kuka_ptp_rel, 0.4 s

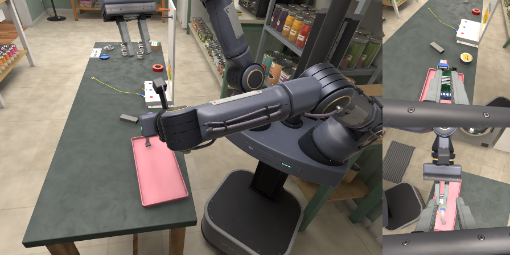R joints 29 14 23 58 6 97 105, 477 -321 368, 22 50 -84, 92 -39 1, 31. L joints -35 72 -4 37 46 83 86, 470 -283 185, -46 -72 -52, -85 53 2, 13. Torso joints 452. Camera 854 73 584, -66 -41 -63, -57 82 7

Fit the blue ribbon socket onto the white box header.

R: PTP_REL {A1 0.44, A2 -0.12, A3 -0.23, A4 -0.77, A5 0.26, A6 0.97, A7 -0.48}
L: PTP_REL {A1 5.79, A2 3.21, A3 0.06, A4 3.30, A5 -1.12, A6 -1.10, A7 -8.81}
L: GRIP(0.1)
